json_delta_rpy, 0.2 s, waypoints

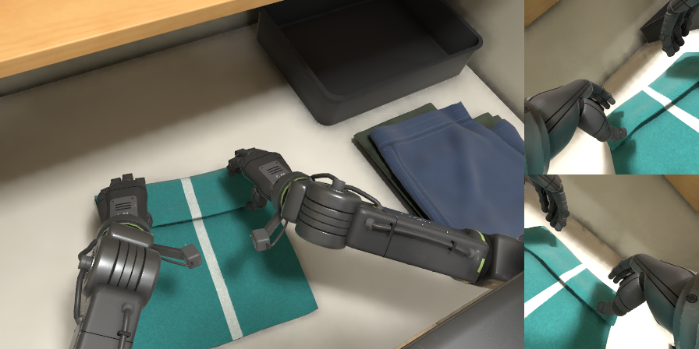R 446 -39 72, 30 9 -95, 95 -1 30, 45, tips 13 11 104, 17 68 105, 3 68 105, -11 68 102, -23 69 92. L 474 116 71, 26 -16 -95, -92 25 -30, 44, tips 12 -11 104, 18 -68 105, 3 -68 105, -10 -68 102, -23 -70 92. Base. Camera 129 203 737, 41 -36 -84, -49 -86 13

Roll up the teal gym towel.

{"right": {"position": {"x": -2.9, "y": 0.9, "z": -4.0}, "rotation": {"roll": 0.1, "pitch": -2.4, "yaw": -0.1}, "grip": 0.54, "thumb": {"thumb_x": 0.0, "thumb_y": -0.5, "thumb_z": 0.1}, "index": {"index_x": -0.2, "index_y": -0.1, "index_z": -0.1}, "middle": {"middle_x": 0.0, "middle_y": 0.0, "middle_z": -0.3}, "ring": {"ring_x": 0.0, "ring_y": -4.0, "ring_z": 0.0}, "little": {"little_x": 0.0, "little_y": -3.0, "little_z": 0.0}}, "left": {"position": {"x": -2.6, "y": -0.5, "z": -3.7}, "rotation": {"roll": -0.6, "pitch": -2.5, "yaw": -0.1}, "grip": 0.53, "thumb": {"thumb_x": 0.0, "thumb_y": -2.0, "thumb_z": 0.0}, "index": {"index_x": 0.0, "index_y": 0.2, "index_z": 0.0}, "middle": {"middle_x": 0.0, "middle_y": 0.2, "middle_z": 0.0}, "ring": {"ring_x": 0.0, "ring_y": 4.0, "ring_z": 0.0}, "little": {"little_x": 0.0, "little_y": 3.0, "little_z": 0.0}}, "base": {"forward": 1.0, "left": -0.1, "turn_left": 0.0}}
